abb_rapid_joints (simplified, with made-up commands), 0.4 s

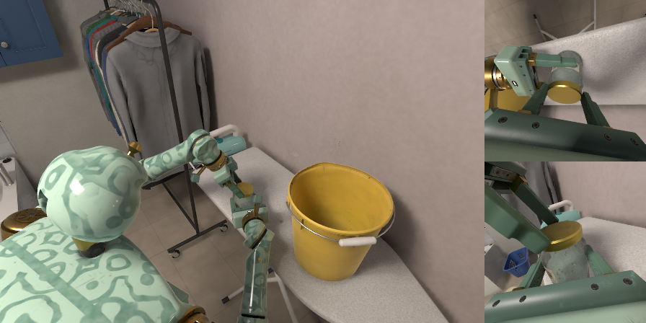R joints 32 -1 -22 102 -157 50 -39, 622 22 877, 71 68 -17, 70 -72 0, 71. L joints 83 20 -54 92 -150 106 155, 612 34 936, 31 -39 -87, 78 63 0, 63. Torso joints 210. Camera 1 -381 1576, 68 44 -59, 52 -85 -3
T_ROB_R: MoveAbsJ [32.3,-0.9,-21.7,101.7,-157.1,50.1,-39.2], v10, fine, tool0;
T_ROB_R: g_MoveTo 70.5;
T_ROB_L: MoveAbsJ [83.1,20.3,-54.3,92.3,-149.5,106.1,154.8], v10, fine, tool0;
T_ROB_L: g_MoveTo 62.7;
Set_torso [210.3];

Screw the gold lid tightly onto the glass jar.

T_ROB_R: MoveAbsJ [32.3,-0.8,-21.7,101.7,-157.0,50.1,-39.2], v10, fine, tool0;
T_ROB_R: g_MoveTo 61.0;
T_ROB_L: MoveAbsJ [83.1,20.3,-54.5,92.3,-149.8,106.0,154.8], v10, fine, tool0;
T_ROB_L: g_MoveTo 52.9;
